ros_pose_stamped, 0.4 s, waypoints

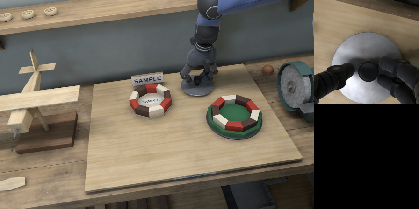R 823 -199 70, 25 -1 -97, -2 -100 0, 36, tips 0 -30 176, 15 29 179, -15 28 178. Base. Camera 60 167 737, 70 -17 -69, -31 -95 -8
pose: {position: {x: 0.8234, y: -0.1987, z: 0.0697}, orientation: {x: 0.992, y: -0.008, z: 0.128, w: 0.002}}
gripper: {position: 0.0363}
thumb: {thumb_x: 0.0000, thumb_y: -0.0303, thumb_z: 0.1764}
index: {index_x: 0.0152, index_y: 0.0285, index_z: 0.1785}
middle: {middle_x: -0.0152, middle_y: 0.0284, middle_z: 0.1781}
base: {forward: 0.0000, left: 0.0000, turn_left: 0.000}

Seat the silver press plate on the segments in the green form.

pose: {position: {x: 0.8239, y: -0.1994, z: 0.0660}, orientation: {x: 0.992, y: -0.008, z: 0.124, w: 0.004}}
gripper: {position: 0.0198}
thumb: {thumb_x: 0.0000, thumb_y: -0.0217, thumb_z: 0.1764}
index: {index_x: 0.0152, index_y: 0.0192, index_z: 0.1784}
middle: {middle_x: -0.0152, middle_y: 0.0200, middle_z: 0.1781}
